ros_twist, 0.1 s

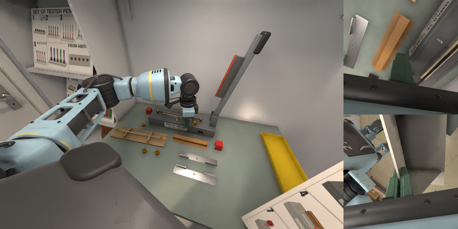R 353 -312 281, -41 28 -87, 72 -49 -50, 3. L 545 237 88, 1 -5 -100, 80 60 -2, 0. Base. Head 37 39. Camera 173 51 485, 62 46 -63, 60 -80 0

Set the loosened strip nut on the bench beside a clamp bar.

right_twist: {linear: {x: 0.000, y: 0.000, z: 0.000}, angular: {x: 0.00, y: 0.00, z: 0.00}}
right_gripper: {position: 0.000}
left_twist: {linear: {x: -0.004, y: -0.013, z: 0.018}, angular: {x: 0.21, y: 0.09, z: -0.31}}
left_gripper: {position: 0.000}
cmd_vel: {linear: {x: 0.000, y: 0.000}, angular: {z: 0.00}}
head: {pan: 0.00, tilt: 0.00}
